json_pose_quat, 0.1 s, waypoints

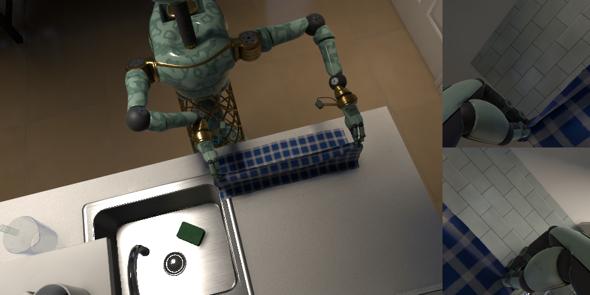R 444 -14 1059, 68 3 -73, 73 4 68, 0, tips 12 34 105, 18 41 105, 3 40 106. L 442 446 1056, 67 7 -74, -73 -8 -68, 0, tips 13 -36 105, 18 -42 105, 4 -36 104. Camera 874 36 2182, -42 -1 -91, 21 97 -11
{"right": {"position": [0.444, -0.014, 1.059], "rotation": [0.253, 0.643, 0.674, 0.262], "gripper": 0.000, "thumb": [0.012, 0.034, 0.105], "index": [0.018, 0.041, 0.105], "middle": [0.003, 0.040, 0.106]}, "left": {"position": [0.442, 0.446, 1.056], "rotation": [0.269, -0.694, 0.622, -0.243], "gripper": 0.000, "thumb": [0.013, -0.036, 0.105], "index": [0.018, -0.042, 0.105], "middle": [0.004, -0.036, 0.104]}}

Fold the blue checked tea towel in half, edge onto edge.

{"right": {"position": [0.486, -0.014, 1.075], "rotation": [0.288, 0.626, 0.659, 0.301], "thumb": [0.016, 0.067, 0.088], "index": [0.015, 0.021, 0.094], "middle": [0.005, 0.028, 0.099]}, "left": {"position": [0.485, 0.446, 1.074], "rotation": [0.312, -0.684, 0.599, -0.277], "thumb": [0.016, -0.066, 0.088], "index": [0.015, -0.022, 0.095], "middle": [0.005, -0.028, 0.099]}}
